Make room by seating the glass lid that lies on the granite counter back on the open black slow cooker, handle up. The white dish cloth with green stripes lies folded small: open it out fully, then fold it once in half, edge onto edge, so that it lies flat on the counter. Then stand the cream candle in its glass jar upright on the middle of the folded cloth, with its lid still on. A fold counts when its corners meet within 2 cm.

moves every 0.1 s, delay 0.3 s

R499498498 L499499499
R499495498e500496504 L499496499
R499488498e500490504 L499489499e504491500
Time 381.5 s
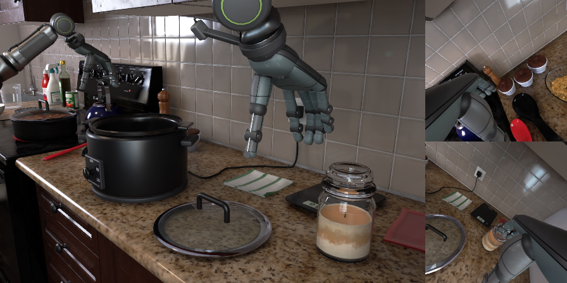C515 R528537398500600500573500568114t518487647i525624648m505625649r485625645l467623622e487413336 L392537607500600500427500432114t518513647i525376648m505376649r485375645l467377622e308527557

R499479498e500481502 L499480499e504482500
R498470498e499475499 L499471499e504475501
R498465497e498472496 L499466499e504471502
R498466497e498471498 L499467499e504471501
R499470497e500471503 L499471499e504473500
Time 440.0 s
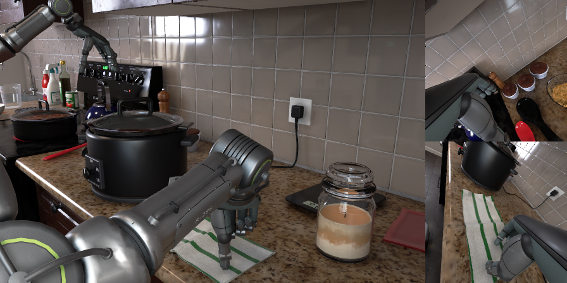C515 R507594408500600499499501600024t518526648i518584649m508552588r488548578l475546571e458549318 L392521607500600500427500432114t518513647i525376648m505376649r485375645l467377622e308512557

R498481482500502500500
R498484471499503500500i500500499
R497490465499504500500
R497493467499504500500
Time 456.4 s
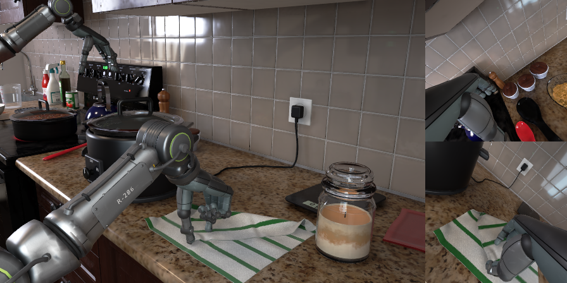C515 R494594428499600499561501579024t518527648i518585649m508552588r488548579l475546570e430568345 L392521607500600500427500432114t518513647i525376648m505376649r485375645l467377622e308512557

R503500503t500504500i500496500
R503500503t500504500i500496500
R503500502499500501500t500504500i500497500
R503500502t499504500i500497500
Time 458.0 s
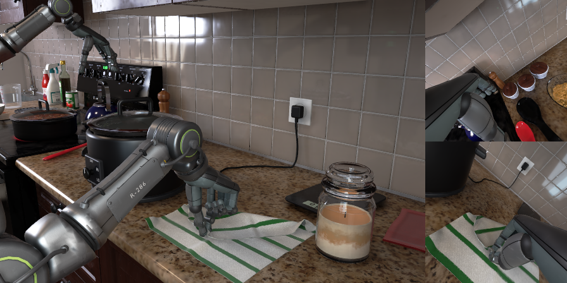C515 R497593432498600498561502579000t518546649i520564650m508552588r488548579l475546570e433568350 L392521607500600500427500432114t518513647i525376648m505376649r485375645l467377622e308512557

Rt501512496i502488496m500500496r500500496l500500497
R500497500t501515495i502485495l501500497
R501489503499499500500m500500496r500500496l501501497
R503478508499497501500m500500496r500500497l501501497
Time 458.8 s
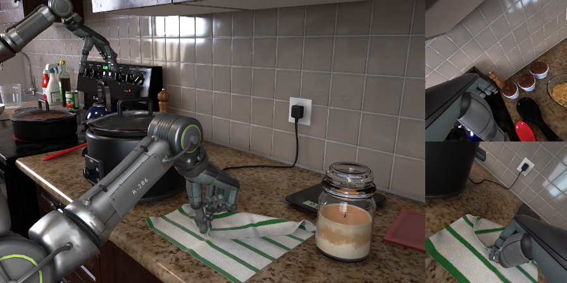C515 R498591433498600498561503580000t518546649i519563650m508552583r488548574l475547566e435568351 L392521607500600500427500432114t518513647i525376648m505376649r485375645l467377622e308512557

Rm500500497r500501497l500501498
R501494502m500501497r499501497l500501498
hold
Rr499501498l500501499
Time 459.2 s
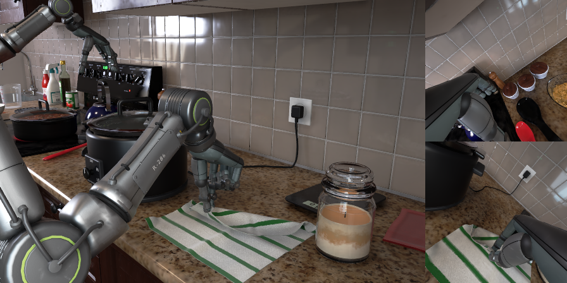C515 R500581439497600495555506583000t518546649i519563650m508552578r489548570l475548563e445565358 L392521607500600500427500432114t518513647i525376648m505376649r485375645l467377622e308512557

Rr500502499
hold
R500498500r500502499
R502491506499497501500
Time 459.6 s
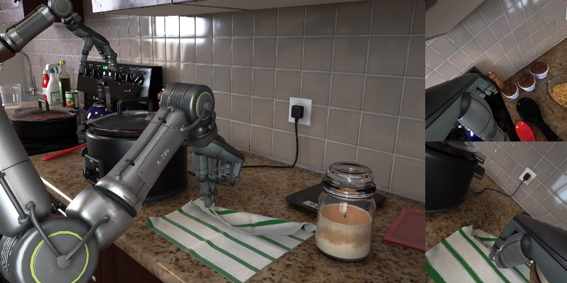C515 R500580439497600495554506584000t518546649i519563650m508553575r488549567l474549561e446565359 L392521607500600500427500432114t518513647i525376648m505376649r485375645l467377622e308512557

R505482516498494502500
R510474530496489502500
R514471543495485503500
R517475554493482503500
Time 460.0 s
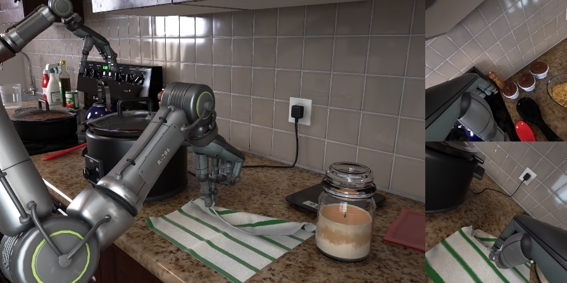C515 R500579440497600495554506584000t518546649i519563650m508553575r488551567l474549561e447565359 L392521607500600500427500432114t518513647i525376648m505376649r485375645l467377622e308512557

R519482560492480503500
R519495562492479503500
R518507561493479502500
R516521556493480502500
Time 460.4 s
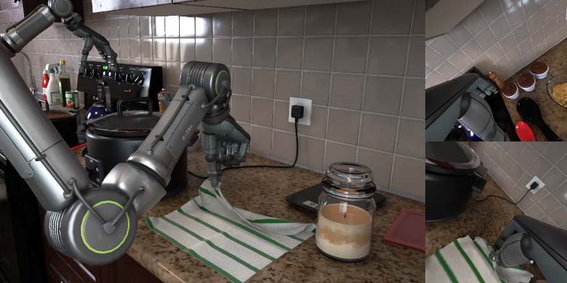C515 R504572452495599489541512590000t518546649i519563650m508553575r488551566l474549561e458559374 L392521607500600500427500432114t518513647i525376648m505376649r485375645l467377622e308512557

R514531550494483501500
R512537540495486500500
R509538530497490499500
R506533519499493499500
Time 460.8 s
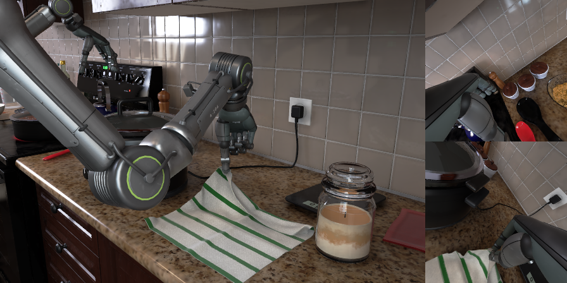C515 R510572472495598478518522596000t518546649i519563650m508553575r488551566l474549561e466550396 L392521607500600500427500432114t518513647i525376648m505376649r485375645l467377622e308512557

R503527511500495499500
R502517505
R501509501
hold
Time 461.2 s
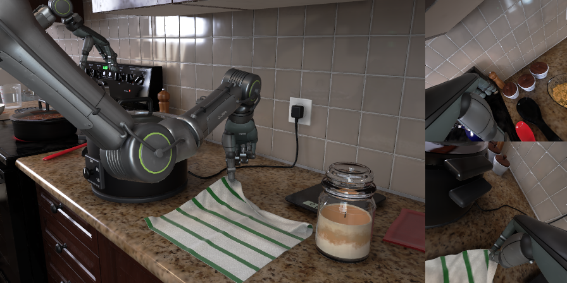C515 R513584483498596472505528596000t518546649i519563650m508553575r488551566l474549561e467544408 L392522607500600500427500432114t518513647i525376648m505376649r485375645l467377622e308512557

hold
hold
hold
Rt501513495i502489496m500500501r500500501l500500501
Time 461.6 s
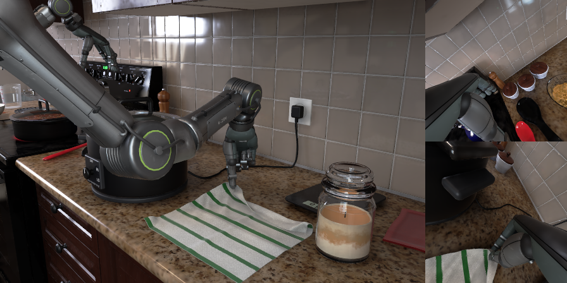C515 R514588485499596472503528596000t518546649i519563650m508553575r488551566l474549561e467544409 L392521607500600500427500432114t518513647i525376648m505376649r485375645l467377622e308511557

Rt500502498i500500499m500499506r500499502l501498503
Rt500490499i498515501m500499510r500498506l501498505
Rt500486499i498519500m499501509r500498506l501498508
Rt500486500m500500504
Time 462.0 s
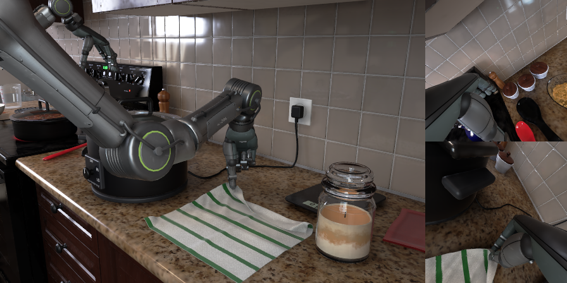C515 R514589485499596473503527596000t518546649i519563650m508553575r488551567l474549561e467544409 L392521607500600500427500432114t518513647i525376648m505376649r485375645l467377622e308511557

Ri500506499m500500503r500500502l500499504
Ri500500499r500500502l500500502
Rr500500502
Rm500499502r500500502
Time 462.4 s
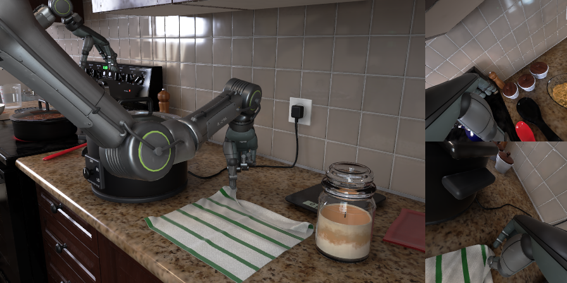C515 R514589485499596473503527596015t518534648i518580650m507553585r488549573l475547569e467544409 L392521607500600500427500432114t518513647i525376648m505376649r485375645l467377622e308511557

Rr500500502
Rt500501500
Rr500499502
R500494497500501500500
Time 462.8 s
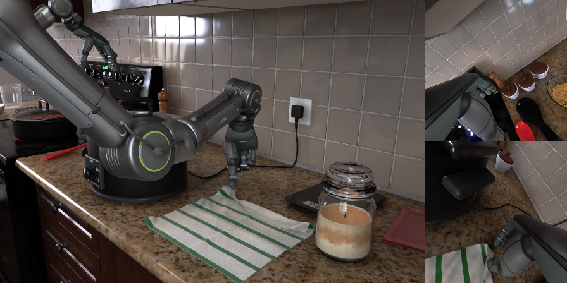C515 R514589485499596473503527596017t518531648i518580649m508552587r488549576l474547570e467544409 L392521607500600500427500432114t518513647i525376648m505376649r485375645l467377622e308511557

R502485494501502499500
R506478484502506498500
R512476470504511496500
R517481457506515494500
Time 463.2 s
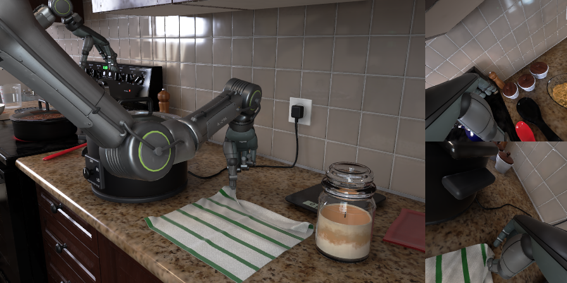C515 R514588485499596473503527596016t518532648i518580649m508551588r488548578l474547571e467544409 L392521607500600500427500432114t518513647i525376648m505376649r485375645l467377622e308511557

R519489449507518492500
R521496446507520491500
R521500445506521491500
R521501446506521491500
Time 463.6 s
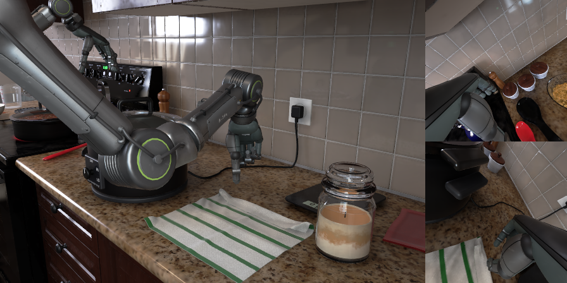C515 R517582478500597476513523596016t518532648i518580649m508551588r488548578l474547571e468547401 L392522607500600500427500432114t518513647i525376648m505376649r485375645l467377622e308511557

R521502446505521490500
R520502447504521490500
R520503447503521489500
R520503449503520489500
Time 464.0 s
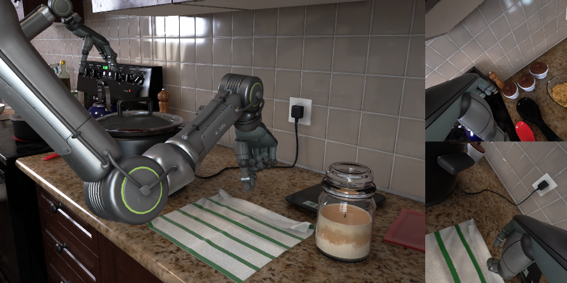C515 R524581461505598483537514592016t518532648i518580649m508551588r488548578l474547571e466554384 L392521607500600500427500432114t518513647i525376648m505376649r485375645l467377622e308511557

R519505451502520489500
R517507456502518490500
R513510465501514492500
R509510476500510494500
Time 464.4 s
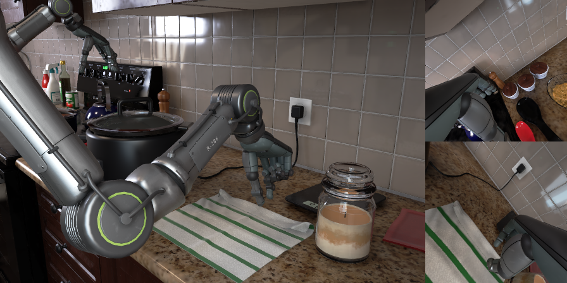C515 R531582445513598486558504581016t518532648i518580649m508551588r488548578l474547571e463558368 L392521607500600500427500432114t518513647i525376648m505376649r485375645l467377622e308511557

R505507486
hold
hold
R500500498500500500500
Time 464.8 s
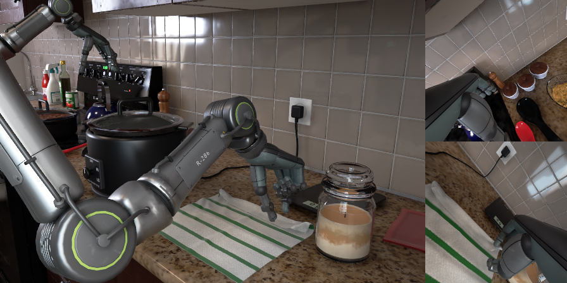C515 R537585433519597485572497570016t518532648i518580649m508551588r488548578l474547571e459560359 L392521607500600500427500432114t518513647i525376648m505376649r485375645l467377622e308512557

hold
hold
R498500500502500502500t500501500i500499500
R497501501504500504500t500505500i500496500
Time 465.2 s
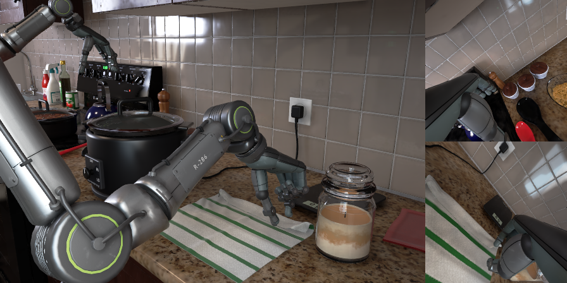C515 R537586432521597484573496568016t518532648i518580649m508551588r488548578l474547571e458560358 L392521607500600500427500432114t518513647i525376648m505376649r485375645l467377622e308512557

R495502503508500507500
R494503504510499510500t500504500i500496500
R494505505512499511500t500504500i500496500
R494507505512499511500i500496500
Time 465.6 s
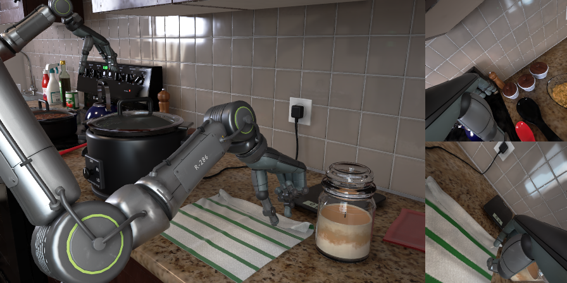C515 R537586432519597485573496568014t518533648i518579649m508551588r488548578l474547571e458560357 L392521607500600500427500432114t518513647i525376648m505376649r485375645l467377622e308512557

R495511504510500509500t500503499i500497499
R496514502507500506500t501511497i502489497m500500497r500500498l501500498
R498515501t500499500i500501500m499500500r500500501l501500500
R499513500t500504499i500496499m500500499r500500499l501500500
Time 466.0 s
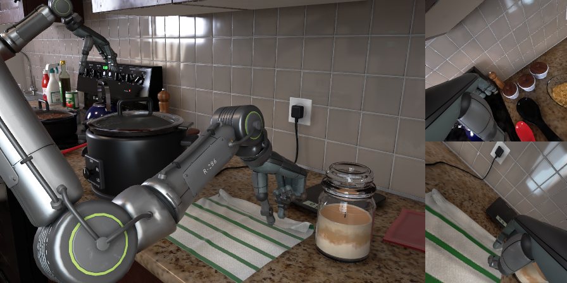C515 R535588434508600497573496568006t518539648i518573649m508551588r488548578l474547571e461558353 L392521607500600500427500432114t518513647i525376648m505376649r485375645l467377622e308512557

R499509499t501509497i501491497m500500497r500500497l500501497
Rt501514495i502486495l501500497
Rt500494502i499507502m500500502r500500502l500500502
Rt499494502i499507502m500500503r500500503l500499503
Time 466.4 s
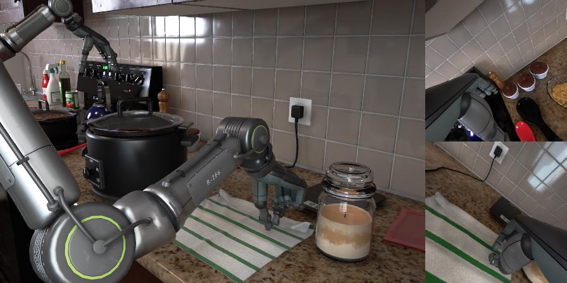C515 R534592436503600502573496568000t518543647i519569648m507551588r488548578l475547570e460558352 L392521607500600500427500432114t518513647i525376648m505376649r485375645l467377622e308512557

Rt500496502i499505502m500501500r500501500l500501500
Rt499496501i499503501m500500501r500500501l500500501
Rt500497501
R501499501t500493501i499506501
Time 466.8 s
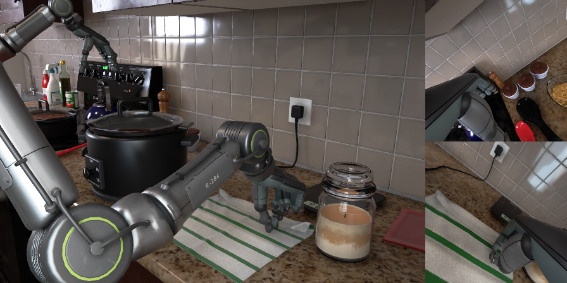C515 R533594435503600503573496568000t518544647i519568648m508552587r488548578l475547570e460559352 L392521607500600500427500432114t518513647i525376648m505376649r485375645l467377622e308512557

R504499503500500501500t500489501i499508501
R507499506t500484500i499510500
R508500506t500481500i500511500
R508500506t500480499i500512500
